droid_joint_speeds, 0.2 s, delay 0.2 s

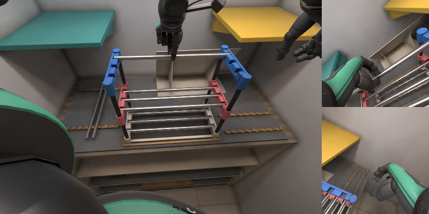R joints 128 27 -108 104 -95 100 -45, 478 -99 454, 24 9 -97, 46 -89 3, 27, tips 15 26 124, 23 67 125, 6 68 125, -10 40 66, -21 39 60. L joints -54 135 58 108 74 -76 91, 515 203 362, 0 -1 -100, -88 -48 0, 11, tips 15 -34 124, 23 -60 125, 7 -60 125, -10 -43 56, -22 -42 51. Torso joints 427. Base. Head 26 49. Camera 72 34 624, 59 29 -75, 44 -90 0

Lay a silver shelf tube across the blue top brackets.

[0.00, 0.00, 0.00, 0.00, 0.00, 0.00, 0.00, 0.72, 0.000, 0.000, 0.000, 0.000, 0.000, 0.000, 0.000, 0.000, 0.000, 0.000, 0.000, 0.000, 0.000, 0.000, 0.000, -0.01, 0.00, -0.01, 0.00, -0.02, 0.02, 0.01, 0.90, -0.002, 0.052, 0.016, 0.006, -0.034, 0.013, 0.001, -0.026, 0.011, 0.000, 0.000, 0.000, 0.000, 0.000, 0.000, 0.000, 0.000, 0.000, 0.00, 0.00, 0.00]
